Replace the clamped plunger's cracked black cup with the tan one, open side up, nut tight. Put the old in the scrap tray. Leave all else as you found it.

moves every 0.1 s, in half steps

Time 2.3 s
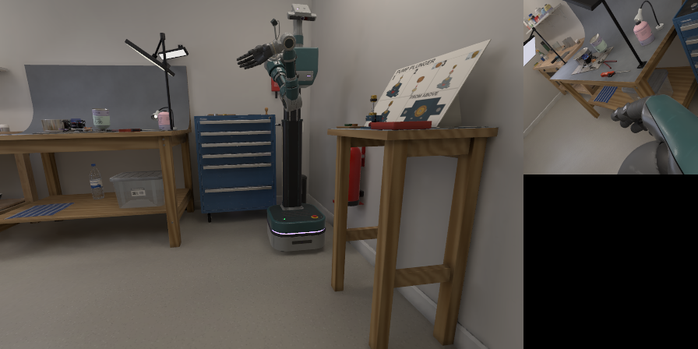C512 R481418564422536449448509585096t515488623i521606624m504606625r487607622l472604602e545468611

R503498503
hold
Ri501500500r500489501l500498501
Ri502500500m501500500r500458494l502476507
Rm502500500r502436467l506446496
Rm502500500r503448447l507438468
Ri501500500r502476454l504461454
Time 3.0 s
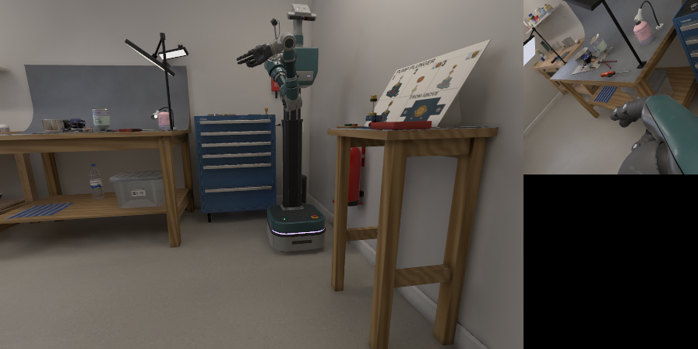C512 R481418564422536449448509585096t515488623i523606624m506606625r489544592l477551599e545468611

Rr501496475l501488464
Rr500500493l500500483
hold
Rr500500498l501500497
R503494500499498501500
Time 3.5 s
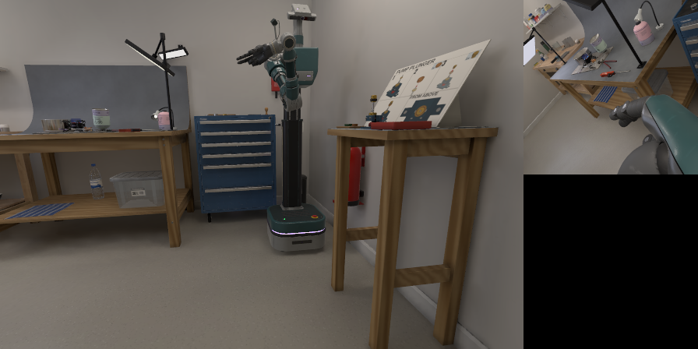C512 R481418564422536449448509585096t515488623i524605624m506606625r490540567l478539561e545468611

R505488494499494504500
R511478488499492507500e485500492
R515470484501488511500e477502490
R518462476501484514500e472500489
R524456473500480518500e471500488
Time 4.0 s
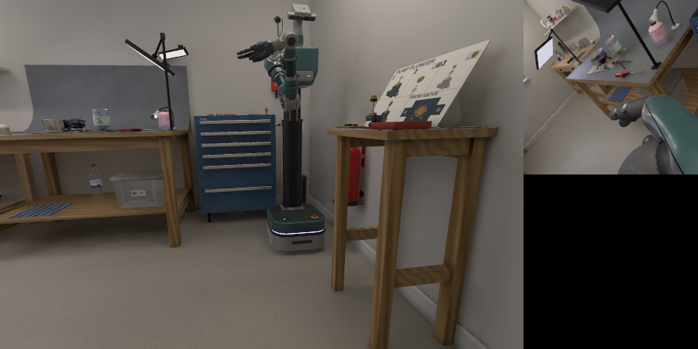C512 R483413560424531442441505581096t515488623i524605624m506606625r490540566l479539560e541468610

R531450468500478521500e467498486
R539446465501476525500e461498484
R547440462504472528500e456496483
R556438461506470532500e451496480
R566438462506468538500e445494481
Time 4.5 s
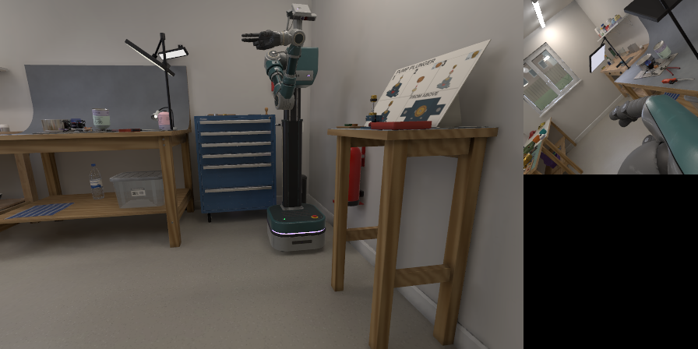C512 R494398550433516427425488566096t515488623i524605624m506606625r490540566l479539560e531467605

R578444460510468543500e441494482
R588448458514466550500e437490481
R599456457519466554500e432486480
R611464459522466562500e428482482
R624476460525466571500e425476482
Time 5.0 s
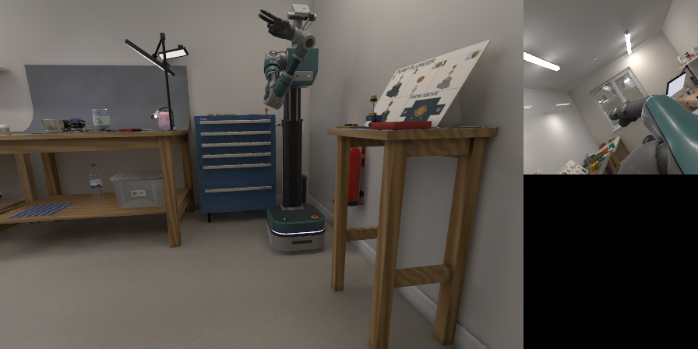C512 R517386538453502412425447539096t515488623i524605624m506606625r490540566l479539560e516464600

R635490462529466579500e422472482
R645508463532466590500e422464482
R654528465534468603500e420458482
R660552471532468614500e420450482
R659576475529466624500e417440482
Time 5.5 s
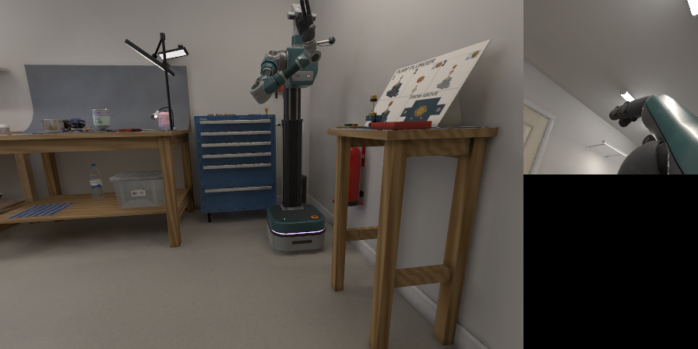C512 R554390529478500402485401503096t515488623i524605624m506606625r490540566l479539560e498454595

R644592483520464625500e416434487
R616594490512460615500e420432491
R588586498507458597500
R565572505503454581500
R547560510502452566500
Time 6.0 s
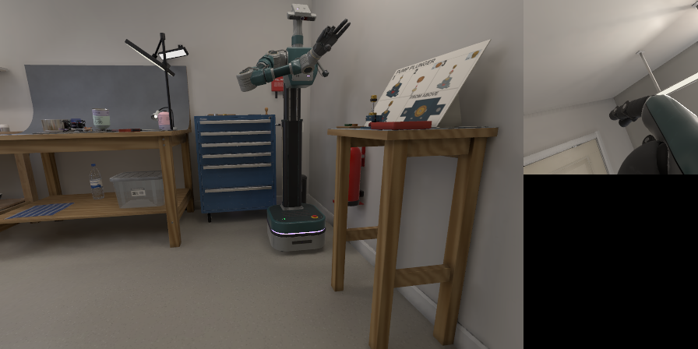C512 R582412526510503401569428505096t515488623i524605624m506606625r490540566l479539560e480439592

R534548516502452555500e448442504
R521538524501452547500e452448508
R513528533500450543500e455452511
R508518542498450538500
R507510549495450536500
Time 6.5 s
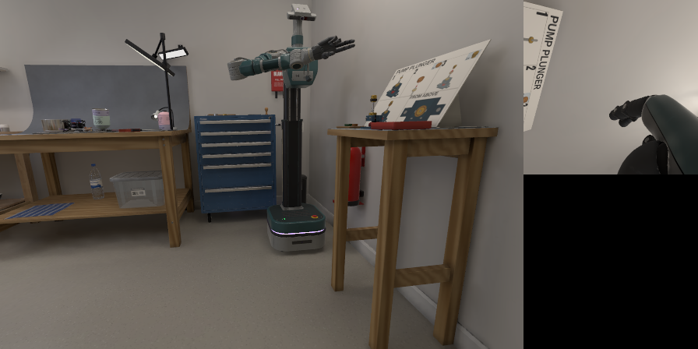C512 R588423532546513412584461538096t515488623i524605624m506606625r490540566l479539560e469425594

R505508555492450536500
R501508559488450538500
R497512561485450541500e489464501
R492518560483452546500e494466498
R483526552482458551500e500464494
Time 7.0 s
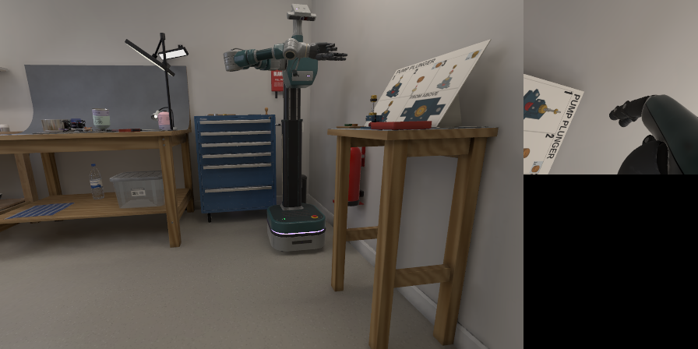C512 R588427547572525435568494573096t515488623i524605624m506606625r490540566l479539560e464414594

R474532541479464554500e500462494
R465536528479468556500e505466491
R455536514479476559500e504466493
R448532502481482561500e509464490
R440526489479490559500e507462493
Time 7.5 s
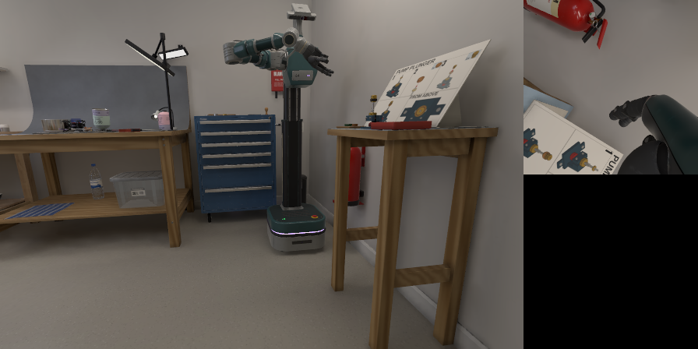C512 R577436553569550447540535585096t515488623i524605624m506606625r490540566l479539560e464405593

R435518480481496558500e507466493
R433510476481502555500e508466494
R435502471482504551500e508472494
R437496471481506545500e505474497
R442488472483508541500e505478497
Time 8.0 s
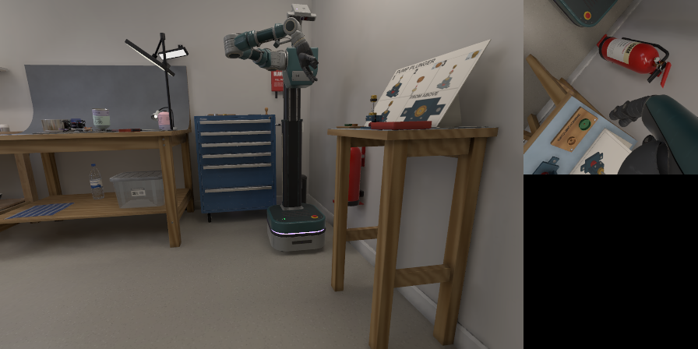C512 R559440546542565437518562576096t515488623i524605624m506606625r490540566l479539560e466398592

R446486476484510536500e504478498
R452482479486510531500e504482498
R459482483489510525500e504488498
R469484486490510520500
R477486490492508515500
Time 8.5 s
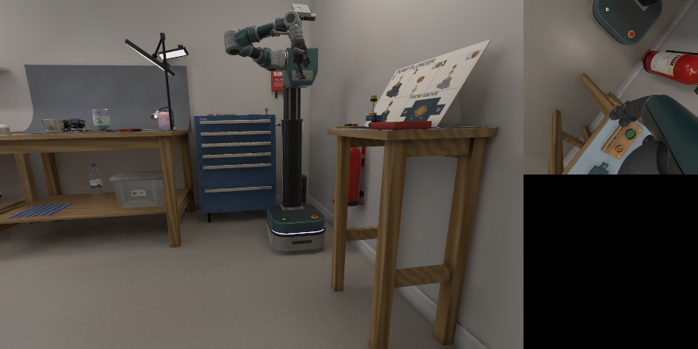C512 R546436539520565427506573568096t515488623i524605624m506606625r490540566l479539560e466393592

R486490495495504512500
R493494499498502506500
hold
hold
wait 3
R503498505
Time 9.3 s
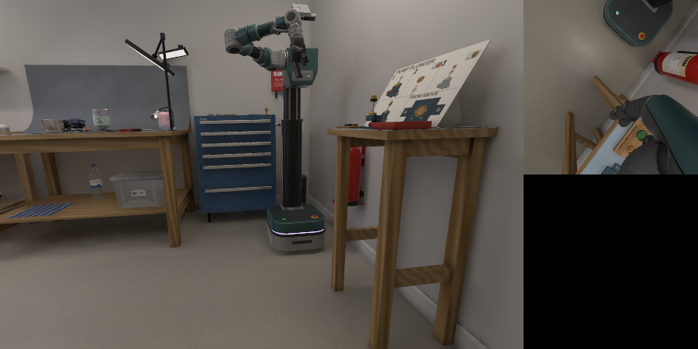C512 R544435538516564425504575566096t515488623i524605624m506606625r490540566l479539560e467392592

hold
hold
R503500503
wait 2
B503497506
B510492518
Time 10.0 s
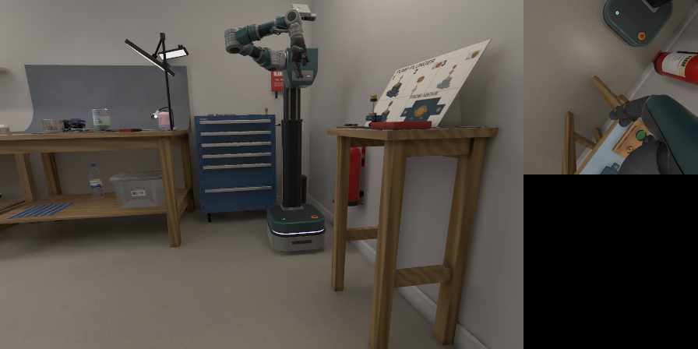C512 R545434538517564425503575566096t515488623i524605624m506606625r490540566l479539560e467392591

B520485534
B530478549
B538473562
B543469571
B546467577
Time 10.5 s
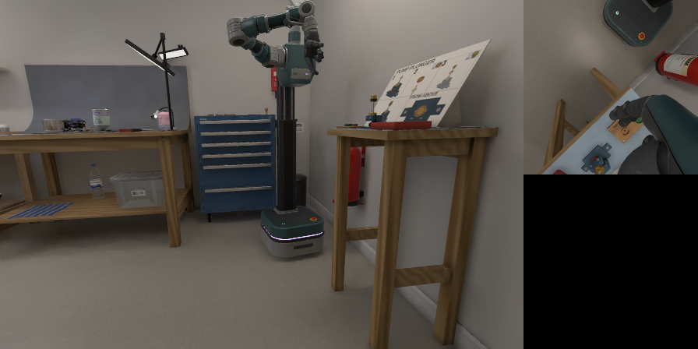C512 R562435519531564430491575565096t515488623i524605624m506606625r490540566l479539560e475392560

B547467579
B546468577
B543470572
B538473564
B531477553
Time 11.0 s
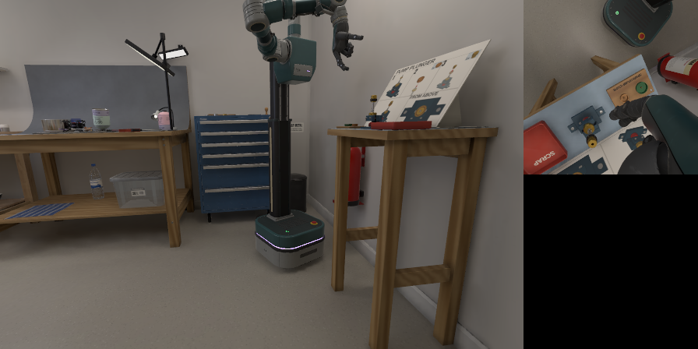C512 R591435501547565440475575561096t515488623i524605624m506606625r490540566l479539560e496392518

B523483538
B513490523
hold
hold
hold
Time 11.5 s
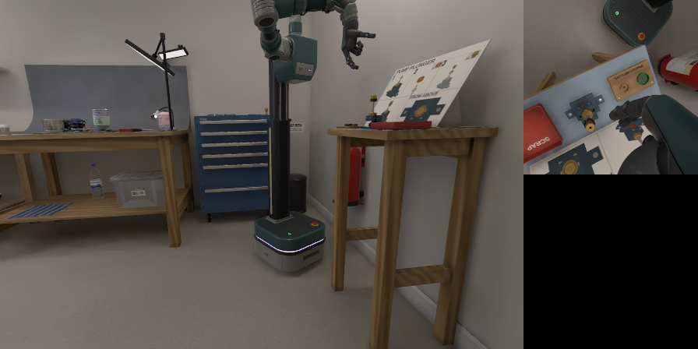C512 R597434499551564443471575559096t515488623i524605624m506606625r490540566l479539560e504392507

hold
hold
hold
hold
hold
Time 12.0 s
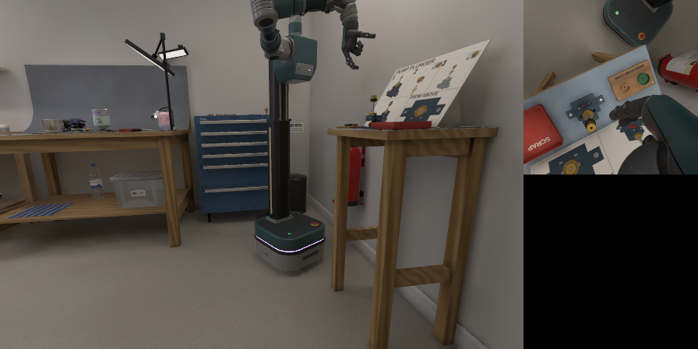C512 R597435498551564443471575559096t515488623i524605624m506606625r490540566l479539560e504392507

R509512502510506506500t500501500i500496501m500498500
R515528498523510513500t500507501i500490501m500493500
R521538495531514517500t500511501i500486501m500488500
R520538496529514518500t500514501i500488500m500488500
R518536498529514518500t500512500i500489500m500488500
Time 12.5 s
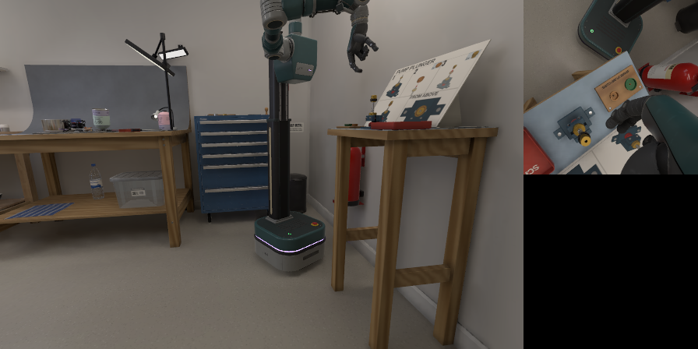C512 R601443498537581453469558576076t515501624i524590625m506594625r490540566l479539560e513394506

R518536498529514518500t500512500i500489500m500488500
R520536496531514517500t500513500i500488500m500488500
R520536496531514517500t500513500i500489500m500488500
R518536495529514518500t500511500i500495500m500488500
R518536495528514517500t500504500i500495500m500495500
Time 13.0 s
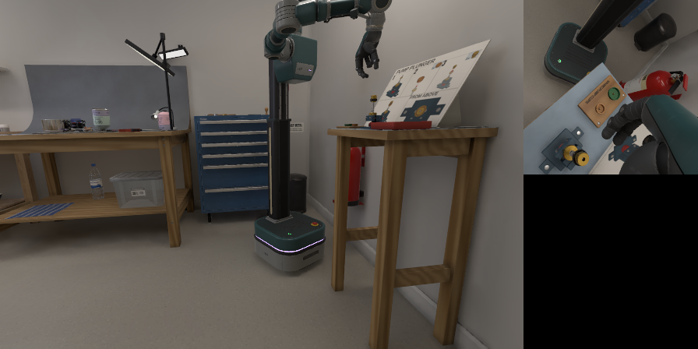C512 R604453497518595474473531591042t515518624i524576626m506575625r490540566l479539560e527399506

R518538495528514517500t500502500m500495500
R518538495529514518500t500503500i500497500
R518536495529514518500t501510498i500495499m500494498r500500499l500500499
R514536496528514517500t500501500i500499500m500499500r500501500
R510548498519510512500t500499500
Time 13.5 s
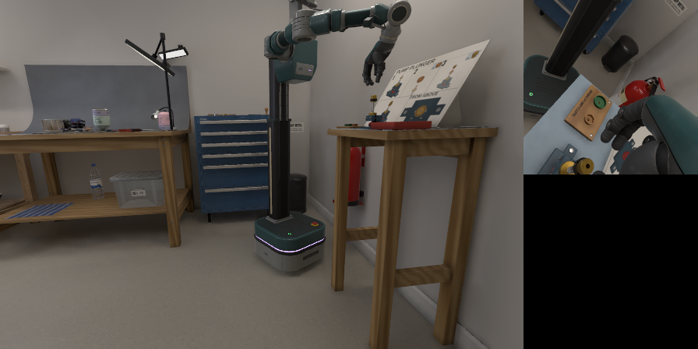C512 R608463495501600497482503598032t516524624i524571625m506571625r490540566l478539559e543406510

R507560501510506506500t499497501
R506558502
R503546503
R500526503r500499500
hold
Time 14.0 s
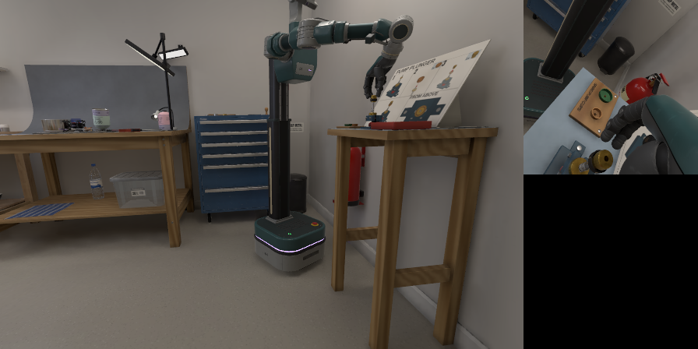C512 R609474495500600500484500599035t515521624i524572626m506572625r490540566l478539559e549413512

hold
hold
R500500503t500503500i500497500m500497500
R499500501500498500500t500506500i500495500m500495500
Ri500494500m500495500
R499500504500498500500t500505500i500494500m500495500
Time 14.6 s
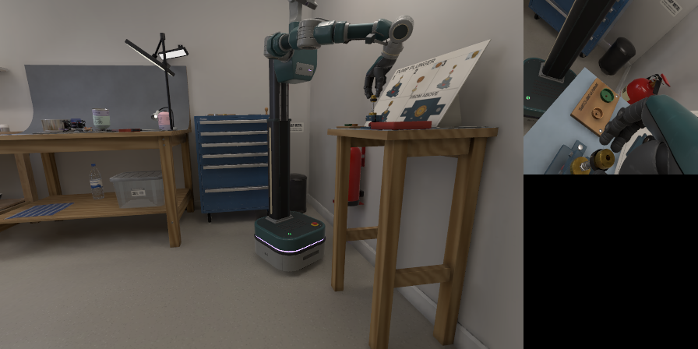C512 R609474495500600500483500599025t515527624i524567626m506567625r490540566l478539559e549413513

R499500504500498500500t500505500i500494500m500495500
R499498504500496500500i500494500m500495500
R500498503t500504500i500494500m500495500
R502498504500490500500t500505500i500494500m500495500
R502500504499456499500t500505500m500499500
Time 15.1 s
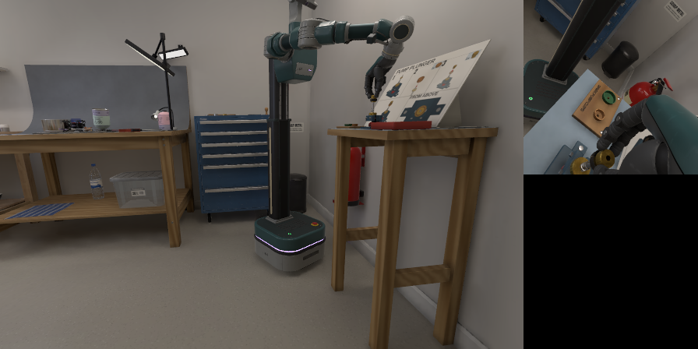C512 R609474495500600500476500597014t515532625i524559626m506562626r490540566l478539559e550413513

R502500504497416500500t500503499i500497499m500498499
R502500504497394500500t500509497i499495498m500495498r500501498l500500499
R502498507499390501500t501514495i498492497m500492497r500500497l501500497
R500498506499388501500t500515495i498491497m500492497e523466513
R500498506499388501500t500516495i498490497m500492497r500500497
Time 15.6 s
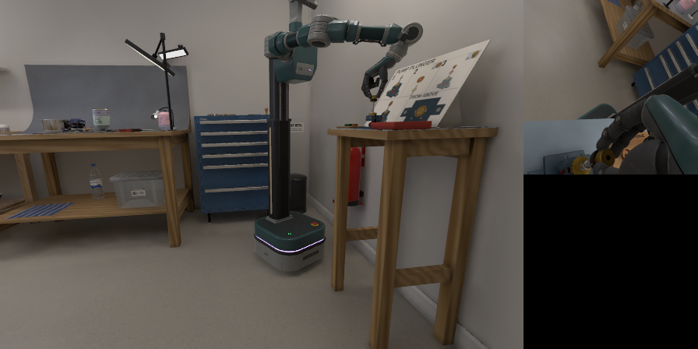C512 R609474495501600500409501541011t517533624i524558626m506560625r490540563l479539557e561409518

R499498507499388501500r500500497l501501498
R499498507499388501500l501501498
R499498507500388500500t499516495r500500497l500500498
R499498507500388500500l500500498
R499498507500388500500e458454481
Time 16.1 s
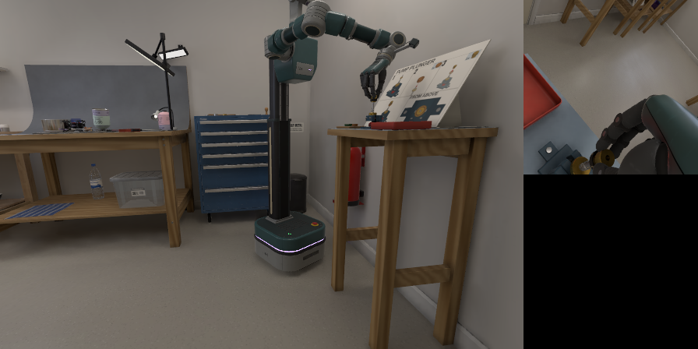C512 R609474495500600500414500449011t517533624i524558626m506560625r490540560l479540554e554399514

R498498506497388500500r500501497l500501498
R496498507497388500500e431474476
R498498506500390500500e421484475
R496498504500390500500t498516494r500501499l500501499
R496498504500388500500
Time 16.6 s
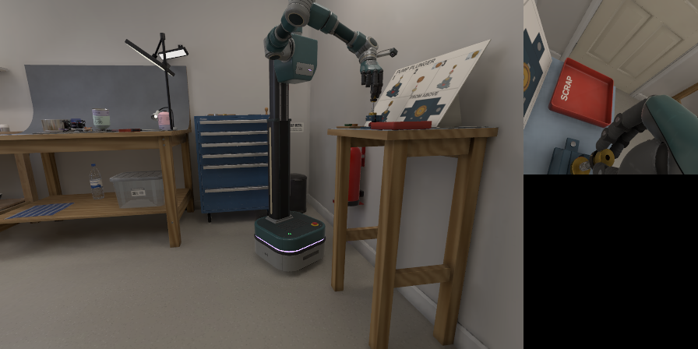C512 R609474495500600500493500400011t517533624i525558626m506560626r490541557l478541552e538391509

R496498504499388499500
R496498504500388500500t498515495r499501499e406484491
R496498504500388500500
R497496503500392500500
R496496502500410497500e452482503
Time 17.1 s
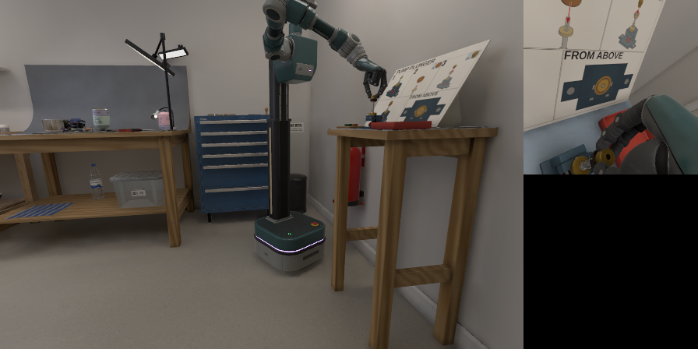C512 R609474496499600500577501436010t516534624i525559626m506561626r490542556l478542551e517387507

R496498502500430497500
R497498503501442499500
R497498503500448500500
R499496501500466497500
hold
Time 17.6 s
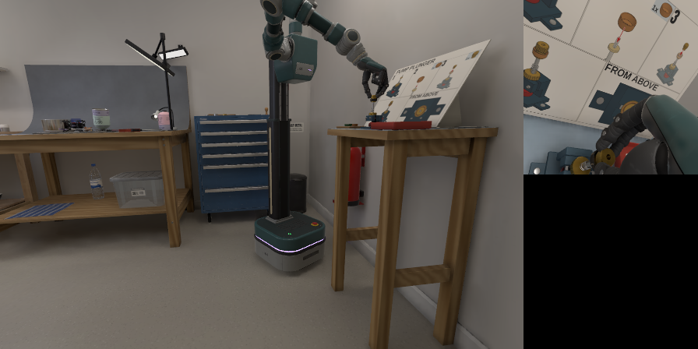C512 R608474496500600500596500473010t515534624i525558626m506561626r490542556l478542551e515381508

hold
hold
R502498504t500507498i499495498m500495498
R503498505501508501500t500501500i500500501m500499500e501508499
R503498505501526501500t500499500i500501500m500501500e491528495
R503500505500548500500t500499500i500502500m500502500e484552491
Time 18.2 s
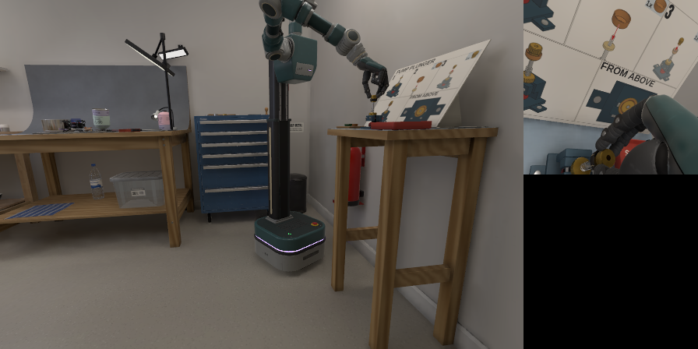C512 R609474496500600501593501463014t515532625i525559627m506563626r490542556l478542551e514383507

R502500504500560500500t500499499i500503499m500502499e485566490
R501498501500570500500t500498500i500503500m500503500
R501498501500588500500t500494500i499508500m500506500r500500503l500499501
R504500504500606500500t500495500i499506499m500504499r500499504l501497503
R504500504500614500500i499504499m500501499r501497505l501498505
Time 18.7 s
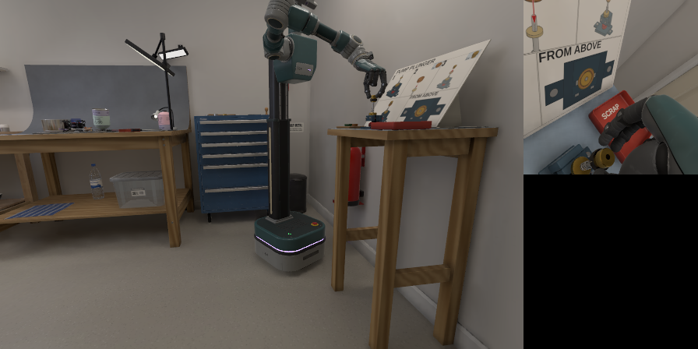C512 R609474496501600501543501410025t515527624i524567626m506568625r490541559l478540553e519394506

R504500501499616501500r500499506l500499503
R503500503500616503500l500500502e603516514
R502500504501616501500r500501503l500500502e600510520
R500498503501616501500r500500502
R500500503501616501500r500500502
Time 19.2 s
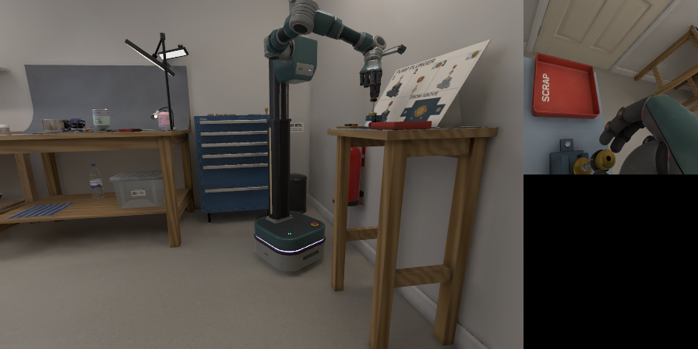C512 R609474495501600500447501415026t515527624i524567625m506567625r490540565l478539557e542398509

R499502504503614503500l501500502
R500500503501614501500
R499498501501614501500e571496531
R499498501501616501500l500500501
R501494499500616500500
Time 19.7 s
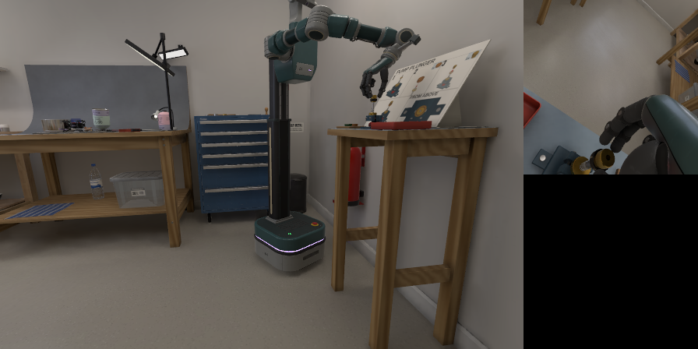C512 R609474495500600500400500499025t515527624i524567625m506567625r490540566l479539559e558402516

R497500503500614500500
R496500502500614500500
R497500503500614500500
R497500503500614500500
R497498503500614500500
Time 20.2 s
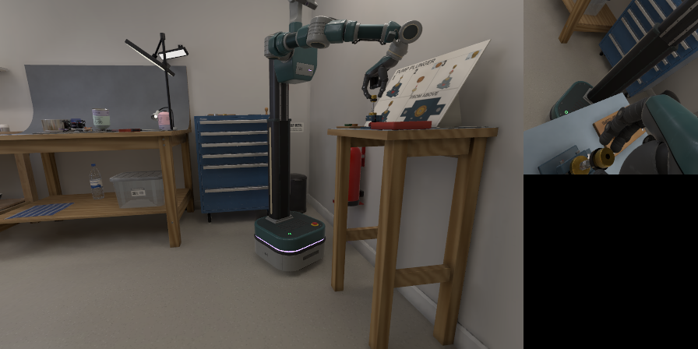C512 R609474495500600500445500583025t515527624i524567625m506567625r490540566l479539559e560410517

R495498503500614500500
R496496504501614499500
R498498506501614499500
R499498504501614499500
R500498506499616499500
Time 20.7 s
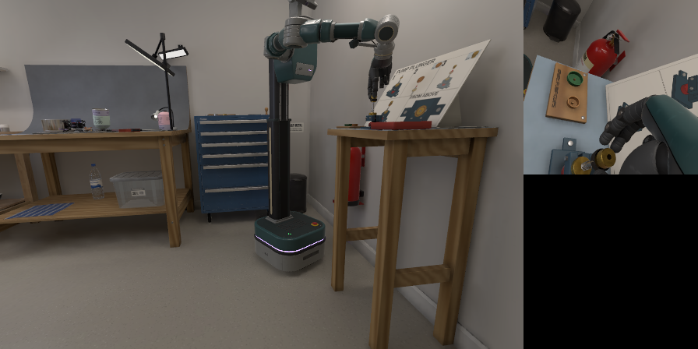C512 R608474495499600500540500592025t515527624i524567625m506567625r490540566l479539559e535413508

R500496506499616499500
R500498508499616499500
R502498507500608497500
R503498508500594497500e436446500
R505498507500580497500
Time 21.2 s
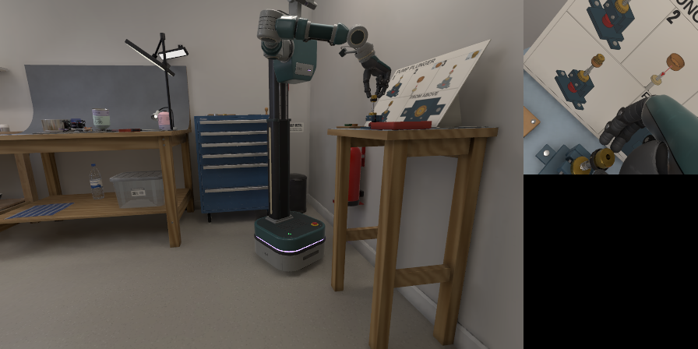C512 R609474496499600501597501524025t515527624i524567625m506567625r490540566l479539559e510407506

R503498505499566499500
R500500506499540499500
hold
hold
hold
R500498506500498500500i500499500m500499500
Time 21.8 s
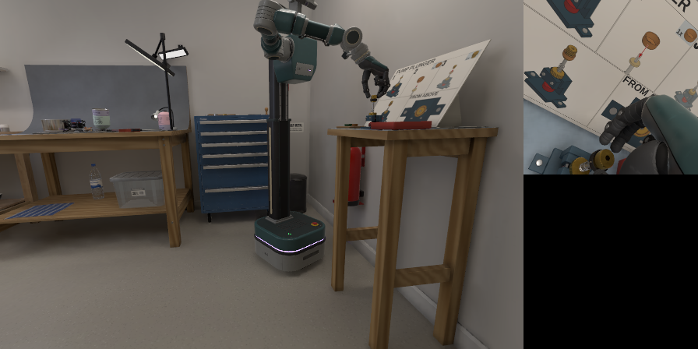C512 R609474496500600500600500500025t515527624i524567625m506567625r490540566l479539559e508400506

R500500506t500504500i500495500m500495500
R499500504500498500500
R500500503500498500500i500495500m500495500
R500498503500496500500t500503500i500495500m500495500
R500498503500492500500t500503500i500495500m500495500
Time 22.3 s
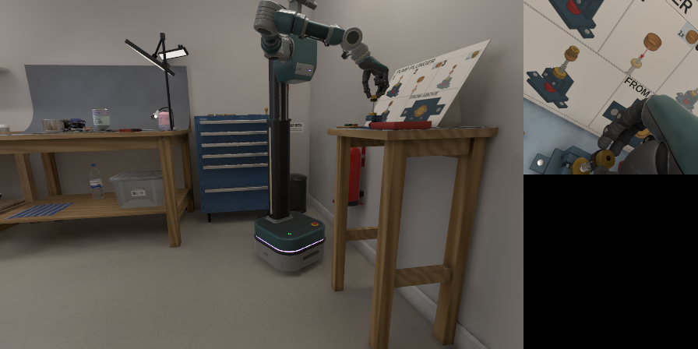C512 R609474496500600500600500503016t515530624i524561625m506562626r490540566l479539559e508400506

R499500501499470501500i500495500m500501500
R497500503499446501500t500498500i500494500m500501499e517544499
R497500503500428500500t501505499i499496499m500495498r500500499
R499500501500412500500t501511497i498494497m500491497r500500497l500500498
R500500500500396500500t502517495i498493496m500489496l501500497
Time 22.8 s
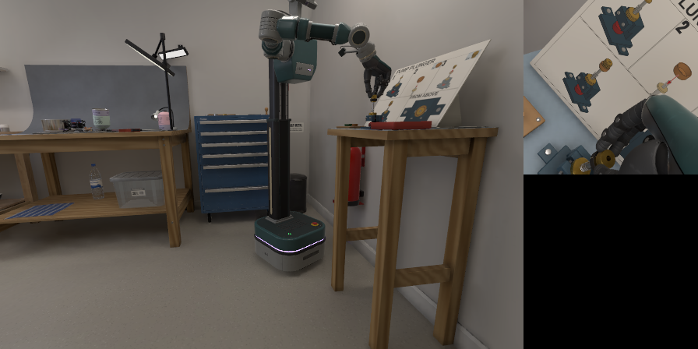C512 R608474496499600500588500548012t516533624i524558626m506561626r490540565l479539559e513409506

R499498501500386500500t501515495i498491496r500500497
R499498501500384500500t500514495r500500497l501501497
R500498500497384500500i498492497r500500497
R500498500497384500500t499514495r500500497l500500498
R500498500497384500500r500500497l500500498
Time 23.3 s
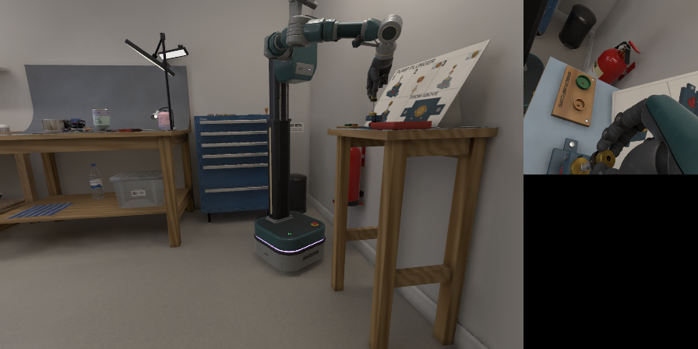C512 R608474495501600500508500600011t516533624i524558625m507561625r490540561l479540555e541412510

R501500501497384503500
R501500501496386502500i499493497r500501497l500501498
R501498501496386502500
R501498501496384502500
R503498503496384502500t499515495i499494498r500501499l500501499
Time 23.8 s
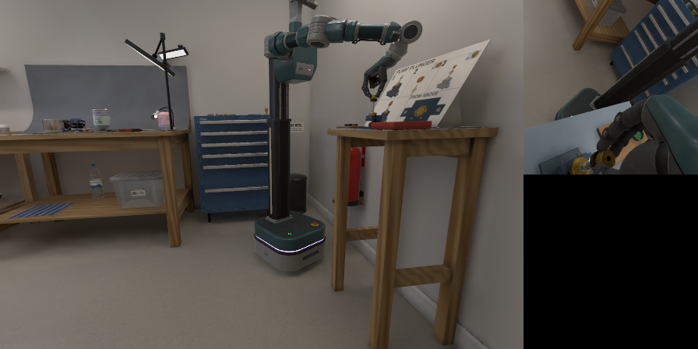C512 R609474495501600501421500561011t516533624i524557625m507560625r490541557l478541552e561409518

R502498504496384502500
R502498504497384500500
R502498504497384500500m499491496r499501499l500501499
R503500505497384500500e466456484
R503500505496384499500
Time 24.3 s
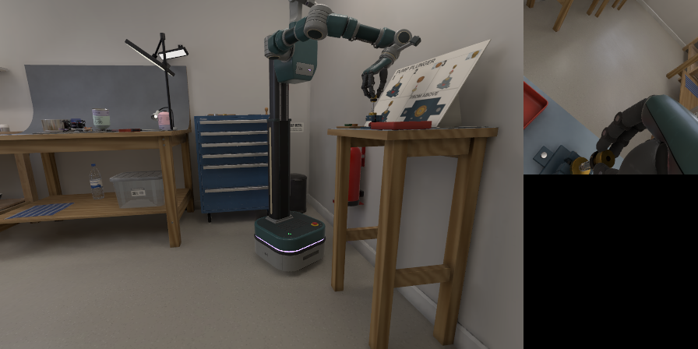C512 R609474495500600501405500468011t516533624i524557625m507560625r490542556l478542551e556400515

R502498507499382499500
R500498506499382499500
R500500506499384499500
R500498506499384499500t497515495i498494498r500501500
R500498506499384499500
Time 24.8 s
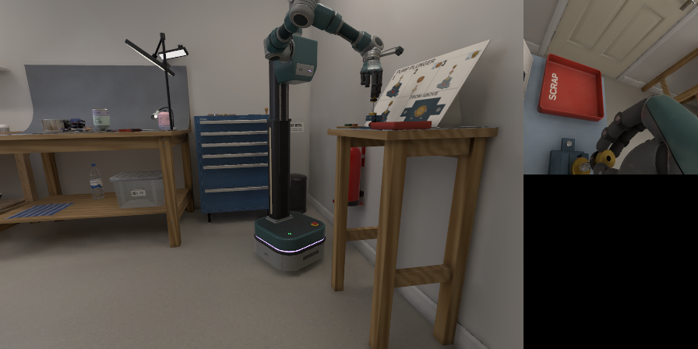C512 R609474495499600501476500403011t516533624i524557625m506560625r490543556l478542551e540390509

R499498507499382499500
R499498507499382499500
R498498506500382497500
R498498506500386497500
R496498504500404497500e445482502
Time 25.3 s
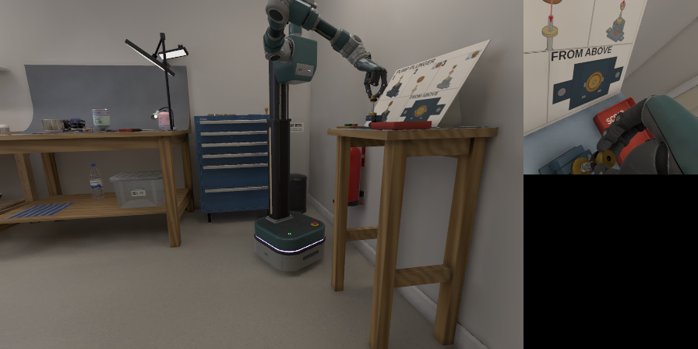C512 R609474496499600500568501427011t515533624i524558625m506561625r490543556l478542551e518388507

R498498506500424497500
R498500506500438497500
R499500504500444497500
R497498503500462497500
hold
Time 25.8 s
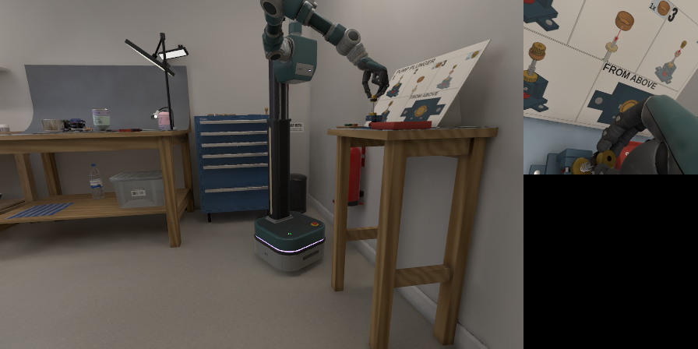C512 R609474496500600500596500471011t515533624i524557625m506561625r490543556l478542551e515382508

hold
R500498503i499495498m499489495
hold
Rt499508498i500497499m500494498
Rt500501500i500499500m501500500
R499498504500512500500t500499500i500501500m501501500e490516496
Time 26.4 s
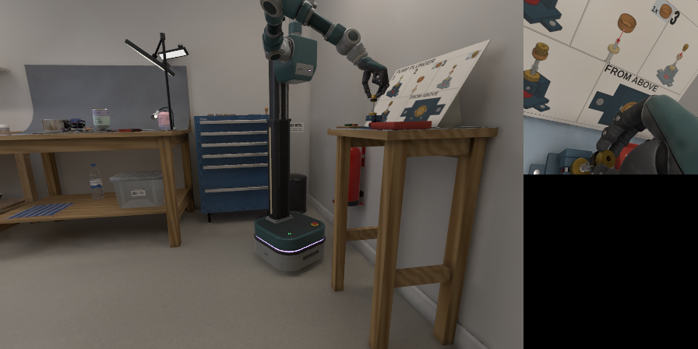C512 R609474496500600500596500472013t515532624i524558625m507561625r490543556l478542551e515382508

R499500504501534501500t500499500i499502500m500502500e483538493
R499500504500554500500t499498500i499502500m500502500e480560490
R500500503500562500500t500497500i500503500m500502500e494560492
R501498501499578499500i500504500m500503500
R503498503500596500500
